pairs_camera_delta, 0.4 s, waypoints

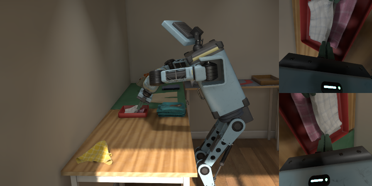R 3 89 2242, -51 84 20, -85 -52 1, 2. L -7 118 2130, -47 82 33, 87 50 -1, 3. Base. Camera 1430, -6 -97 -22

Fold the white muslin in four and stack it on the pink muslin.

R: position x=+18 y=+20 z=+2 rotation rx=+0.0 ry=+0.2 rz=-1.1 grip=-2 | L: position x=+18 y=+21 z=+2 rotation rx=-0.2 ry=+0.2 rz=-0.6 grip=-1 | base forward=+0 left=+0 turn_left=+0.0
